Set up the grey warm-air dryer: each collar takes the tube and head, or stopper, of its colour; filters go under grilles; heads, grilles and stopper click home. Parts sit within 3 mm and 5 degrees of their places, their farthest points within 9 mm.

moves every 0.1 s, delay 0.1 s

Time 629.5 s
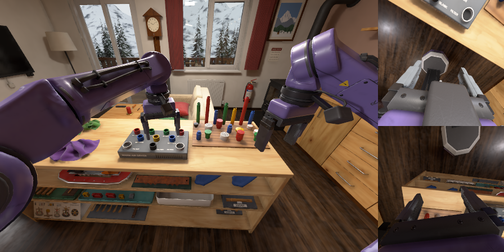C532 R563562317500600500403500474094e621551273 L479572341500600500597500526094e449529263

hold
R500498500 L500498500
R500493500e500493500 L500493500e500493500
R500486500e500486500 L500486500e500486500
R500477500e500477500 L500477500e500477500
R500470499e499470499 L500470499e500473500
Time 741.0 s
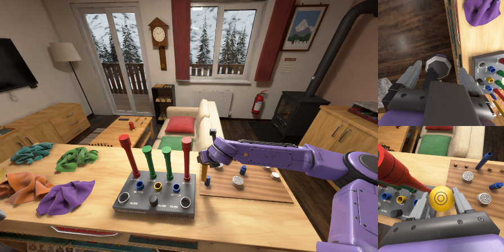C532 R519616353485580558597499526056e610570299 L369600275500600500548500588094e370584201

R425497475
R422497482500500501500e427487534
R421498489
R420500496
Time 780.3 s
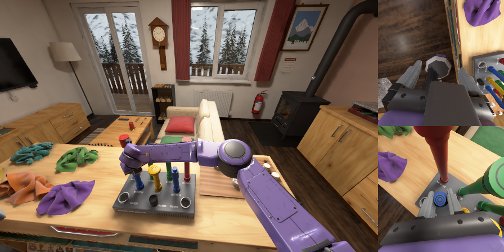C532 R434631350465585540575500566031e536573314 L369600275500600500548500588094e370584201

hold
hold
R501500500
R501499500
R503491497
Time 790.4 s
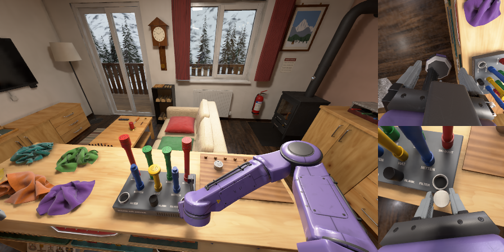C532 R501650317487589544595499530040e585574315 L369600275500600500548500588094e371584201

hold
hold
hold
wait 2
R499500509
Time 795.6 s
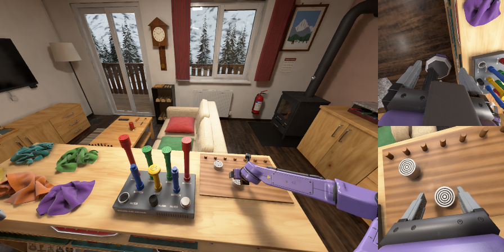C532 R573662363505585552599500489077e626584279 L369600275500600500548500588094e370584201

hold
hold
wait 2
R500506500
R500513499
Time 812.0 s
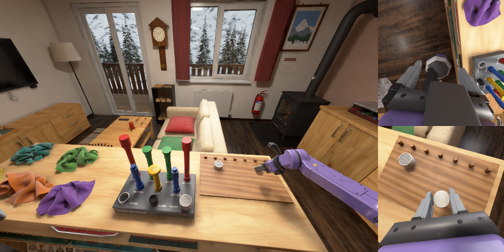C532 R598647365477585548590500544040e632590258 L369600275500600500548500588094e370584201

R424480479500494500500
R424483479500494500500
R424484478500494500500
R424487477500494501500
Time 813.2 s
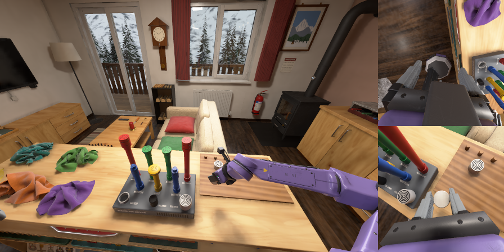C532 R529637343470585543582499558040e623578283 L369600275500600500548500588094e370584201

R424503472500495501500e448485556
R424503473500495501500
R423504475500495501500
R422504477500494501500
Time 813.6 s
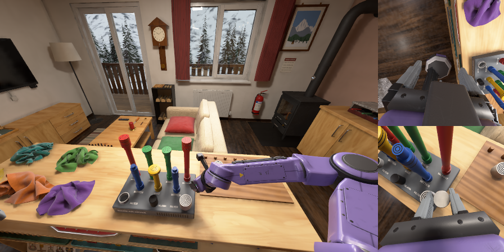C532 R507638335468585542579500562040e609573301 L369600275500600500548500588094e370584201

R422505480500494500500
R421505484500494500500
R421506487500495501500
R420506491500495501500
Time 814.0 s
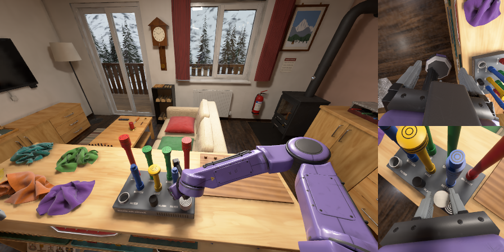C532 R483639329466585540575499566040e586570314 L369600275500600500548500588094e370584201

R421508494500495501500
R421510498500494501500
R422513501500494501500
R425516504500494501500
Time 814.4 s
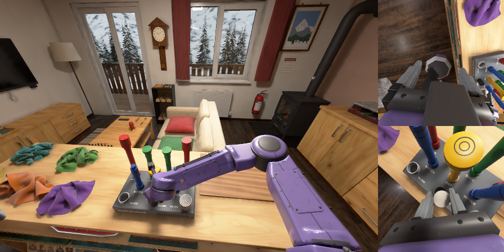C532 R460642327463585538571500570040e563572319 L369600275500600500548500588094e370584201

R431518506500495501500
R443518508500496500500
R457516507500497501500
R472511507
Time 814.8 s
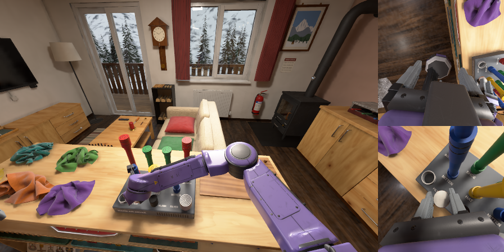C532 R439647328461585535568500574040e543578317 L369600275500600500548500588094e371584201

R485506505501498501500
hold
hold
R500500501500500500500
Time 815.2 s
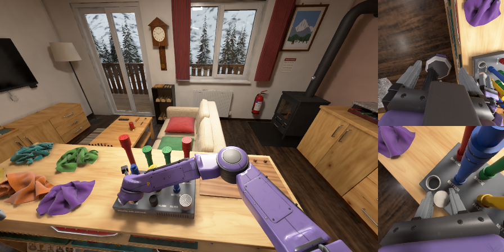C532 R434650329460585535566500575040e537581315 L369600275500600500548500588094e370584201

R500500501
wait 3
R492500503
R483501506
R472502509
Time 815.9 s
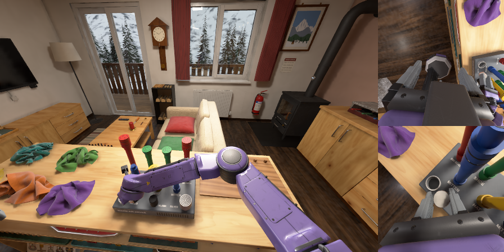C532 R433650330460585535566500575040e536581315 L369600275500600500548500588094e370584201

R466503511
R467504510
R472504508
R481507505
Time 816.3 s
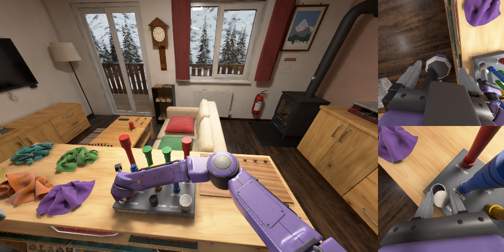C532 R424650333460585535566500575040e528584311 L369600275500600500548500588094e371584201

R489509504
R494510502
R498510501
R499511500
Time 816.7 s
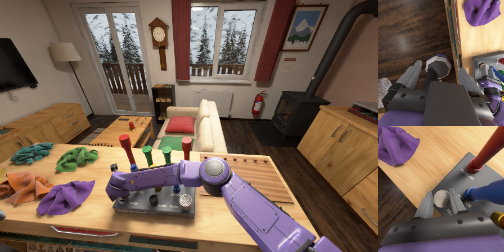C532 R419653334460585535566500575040e523587309 L369600275500600500548500588094e370584201

R500512500
R500513500
R500514500
R500511500
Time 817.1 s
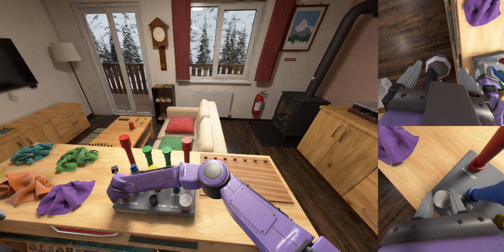C532 R419656334460585535566500575040e522589308 L369600275500600500548500588094e370584201

hold
hold
hold
hold
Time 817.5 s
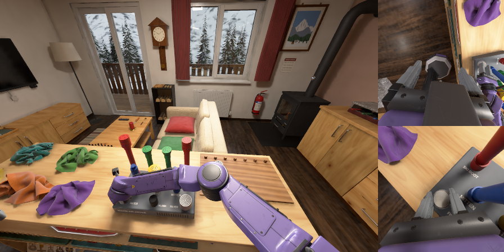C532 R419659334460585535566500575040e522590307 L369600275500600500548500588094e370584201

R501500500500500500537
hold
hold
hold
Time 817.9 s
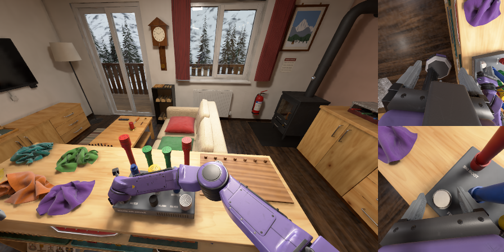C532 R419659334460585535566500575077e522590308 L369600275500600500548500588094e370584201

R501498500
R503491498
R507483494500501500500
R517476489500502500500
R528474485500504500500
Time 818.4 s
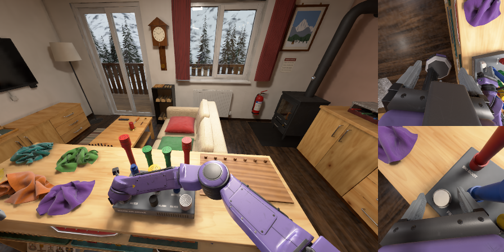C532 R419658334460585535566500575077e523589308 L369600275500600500548500588094e371584201

R544477482500507500500
R558482481500510500500
R568488482501512500500
R574493485501513500500
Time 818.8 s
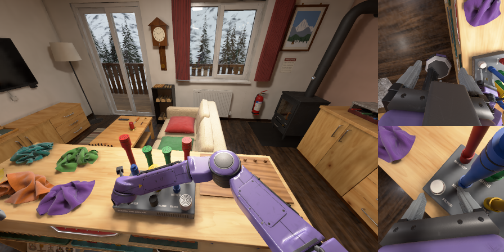C532 R430650329462584538570500571077e532582314 L369600275500600500548500588094e371584201

R577497489501513500500
R578499494500513500500
R579500500500512500500
R579500505501512500500
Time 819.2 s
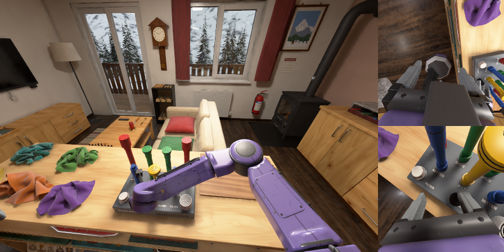C532 R452648325467584543579500561077e549575318 L369600275500600500548500588094e370584201

R579501511501512500500
R577501516501513500500
R576502521501513500500
R574503526501513500500
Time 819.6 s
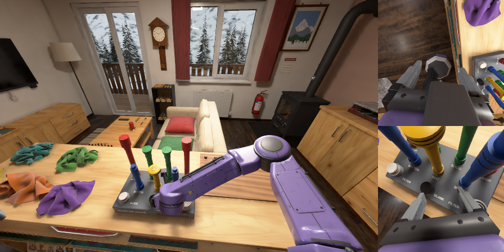C532 R476648328471583548586500551077e568572318 L369600275500600500548500588094e370584201

R572504532501513500500
R570506537501513500500e562507478
R567508543502514500500
R564509546502514500500
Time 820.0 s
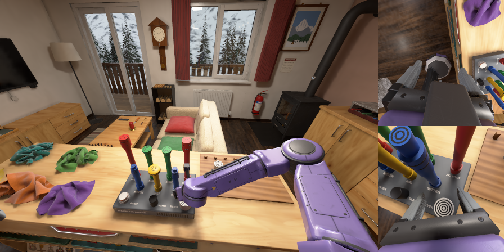C532 R497649337478582552592500539077e587572314 L369600275500600500548500588094e370584201

R561510550502515500500
R558511553502515500500
R556511556502515500500
R554512557502515500500
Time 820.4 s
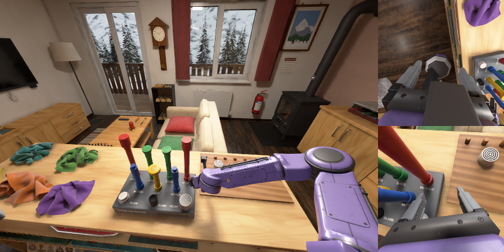C532 R516651351485581556597500525077e601575307 L369600275500600500548500588094e370583201

R552512559501515500500
R550512559501515500500
R549512560501515500500
R548513559501514500500
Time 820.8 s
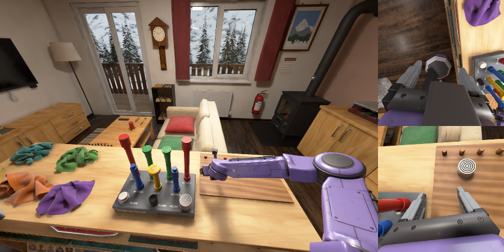C532 R532655369494581559600500510077e605577304 L369600275500600500548500588094e370583201

R545512555501513500500
R540512549501512500500
R532510539501510500500
R523508529501507500500
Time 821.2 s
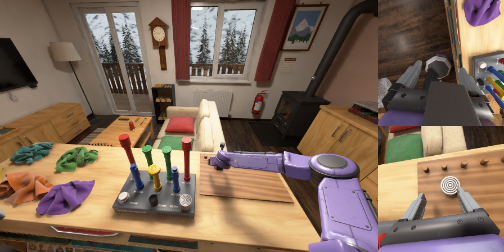C532 R546659386502580560600500496077e603579305 L369600275500600500548500588094e370583201

R514505518
hold
hold
hold
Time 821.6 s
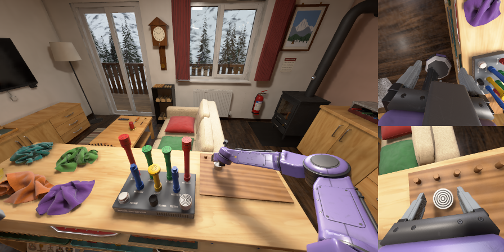C532 R552661393506580560599500490077e602580307 L369600275500600500548500588094e370583201

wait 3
R500506499
R500513499
R500522499
R500526500
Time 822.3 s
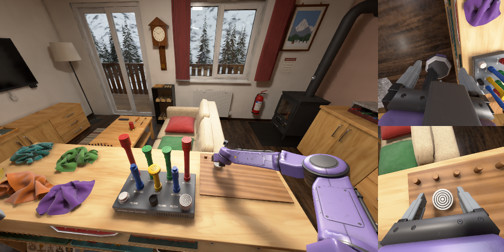C532 R552662393506580560599500489077e601581307 L369600275500600500548500588094e370583201

R500526500
R501521500
R500514500
R500507499
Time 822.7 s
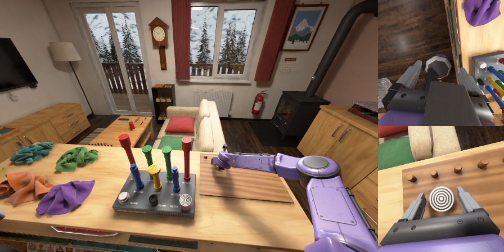C532 R552670393506580560599500489077e599584308 L369600275500600500548500588094e370583201

hold
hold
hold
R500500500500501500460
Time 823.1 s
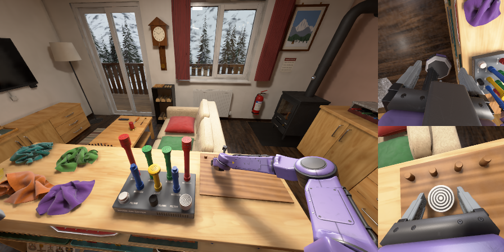C532 R552672393506580560599500489077e599585309 L369600275500600500548500588094e370583201

R500500500500501500460
R500500500500500500460
R500500500500500500490
R500498500500500500490
R500491499500500500490
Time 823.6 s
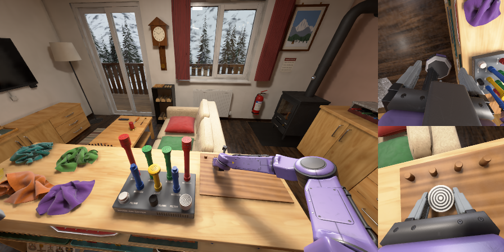C532 R552672393506580560599500489057e599585309 L369600275500600500548500588094e370583201

R497483497500499500500
R490477489500497500500
R480475478500495500500
R469475465500492500500
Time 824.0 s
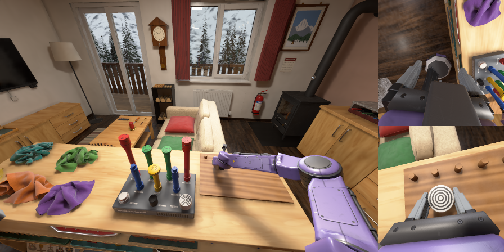C532 R550667392505580560600500490057e600583308 L369600275500600500548500588094e370583201

R460475455500490500500
R453476448500489500500
R451476444500489500500
R450476441499489500500e501490499
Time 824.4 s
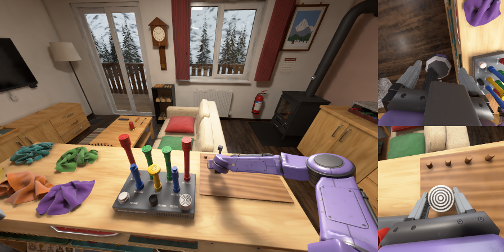C532 R539660379500580561600500500057e603579306 L369600275500600500548500588094e370583201

R451475440499488500500
R451475440499488500500
R450476441500488500500
R448479441500488500500
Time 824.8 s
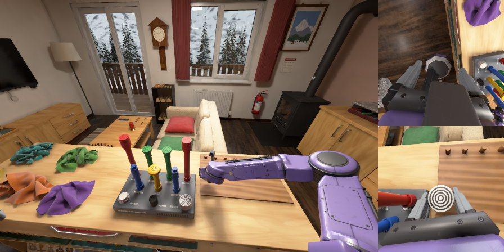C532 R526654363493580560599500511057e603576306 L369600275500600500548500588094e370584201

R446482442500488500500
R443486445500487500500
R440490448500487500500
R436494452500487500500
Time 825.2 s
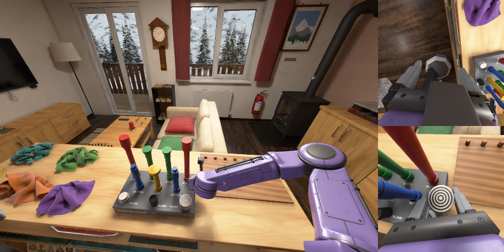C532 R510648346486580559597500523057e595573310 L369600275500600500548500588094e370584201

R432497457500487500500
R428498464499487500500
R424498471499486500500
R422496479499486501500
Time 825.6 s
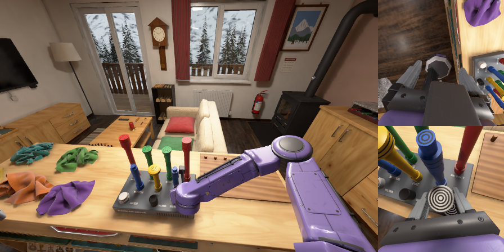C532 R487646331478580556593499537057e578571316 L369600275500600500548500588094e370584201

R420495487500487501500
R420495495500487501500
R420497500500487501500
R426502504500487501500
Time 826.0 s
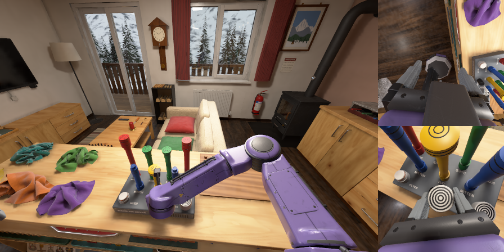C532 R464645327471580552587499549057e558572319 L369600275500600500548500588094e370584201

R434507506500488501500
R449512506500490501500
R464514505500492501500
R479511504
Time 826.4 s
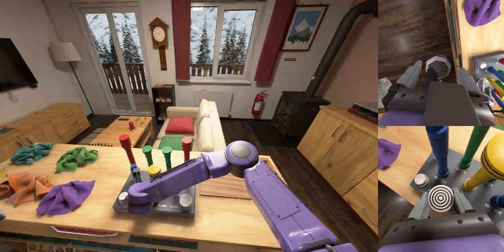C532 R444648328465580548580500559057e543577317 L369600275500600500548500588094e371584201

hold
hold
hold
hold
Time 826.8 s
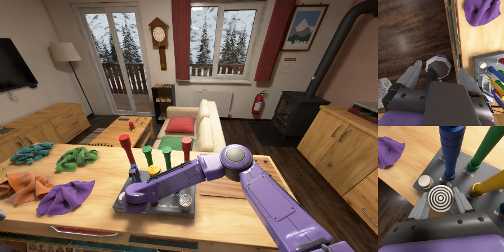C532 R440650329463580547578500562057e540580316 L369600275500600500548500588094e370584201

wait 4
R501500500
hold
hold
R492500502
R482500505
R468501508
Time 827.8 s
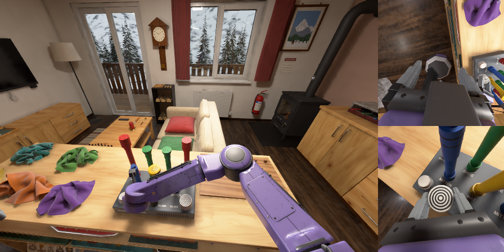C532 R439650329463580547578500562057e539580316 L369600275500600500548500588094e370584201

R459501511
R457502510
R461503509
R469505507
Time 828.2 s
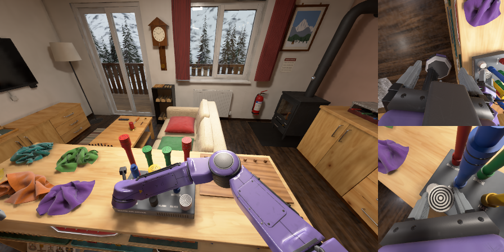C532 R430650332463580547578500562057e530583313 L369600275500600500548500588094e370584201

R476507506
R484511504
R491513502
R496513501
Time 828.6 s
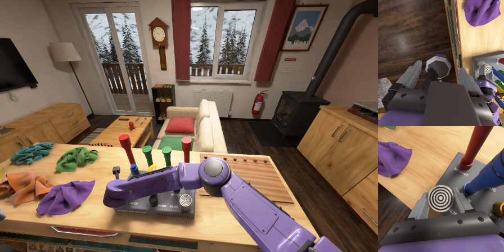C532 R421653334463580547578500562057e523586309 L369600275500600500548500588094e370584201

R498511501
R500509501
R500508500
R500506499
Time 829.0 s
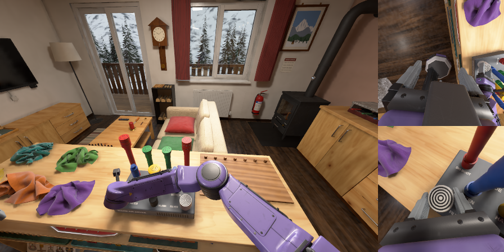C532 R420656334463580547578500562057e521589307 L369600275500600500548500588094e370584201

hold
hold
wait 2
R500503500
R500506500
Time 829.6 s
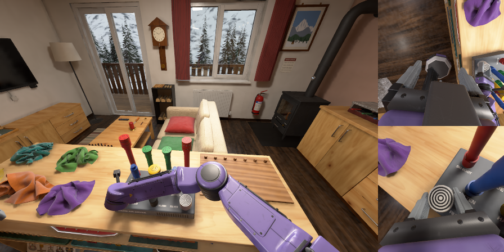C532 R420658334462580547578500562057e521590307 L369600275500600500548500588094e370584201

R500509500
R501509500
R501510500500500499500
R501511501499500499500
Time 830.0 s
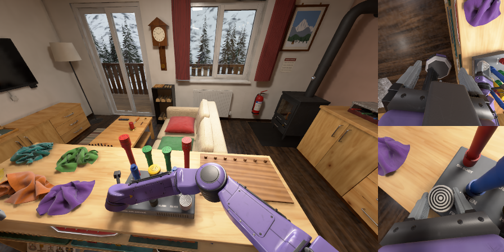C532 R420660334462580547578500562057e521591307 L369600275500600500548500588094e370584201

R501514501
R501516501498500498500
R501515501
R501513501498500498500
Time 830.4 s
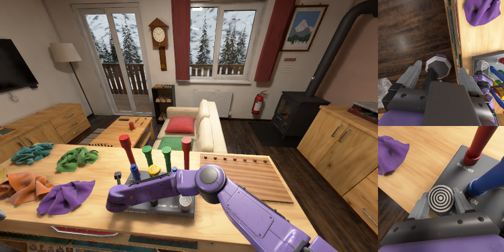C532 R419661335462580547578500562057e520592307 L369600276500600500548500588094e370584202

R501506501499500499500
R501501501500500500500
R501499501
hold
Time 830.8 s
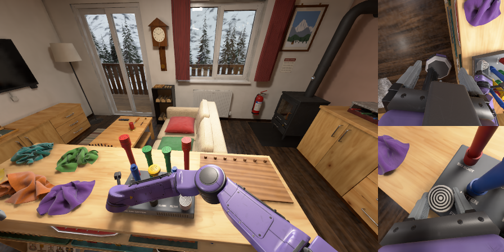C532 R419661335462580547578500562057e520592307 L369600276500600500548500588094e370584201

hold
hold
hold
R501499500500500500520
hold
